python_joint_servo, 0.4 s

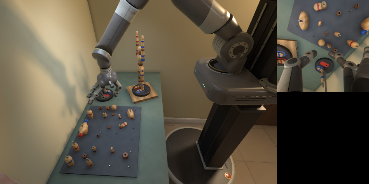R joints 2 46 -5 97 -7 41 -43, 641 -61 135, 3 -2 -100, 91 41 2, 36, tips 0 -31 176, 30 124 157, 0 29 178, -30 125 157. Torso joints 822. Base. Camera 432 597 692, 4 -77 -63, -100 -2 -4
arm.servo_j([0.031, 0.798, -0.085, 1.694, -0.115, 0.717, -0.755])
arm.gripper.move(0.036)
arm.move_thumb(0.000, -0.031, 0.176)
arm.move_index(0.030, 0.124, 0.157)
arm.move_middle(0.000, 0.029, 0.178)
arm.move_ring(-0.030, 0.125, 0.157)
torso.move(0.822)
base.move(0.000, 0.000, 0.000)

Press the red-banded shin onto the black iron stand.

arm.servo_j([-0.137, 0.827, -0.193, 1.647, 0.029, 0.783, -0.298])
arm.move_thumb(0.000, -0.032, 0.176)
arm.move_ring(-0.030, 0.124, 0.157)
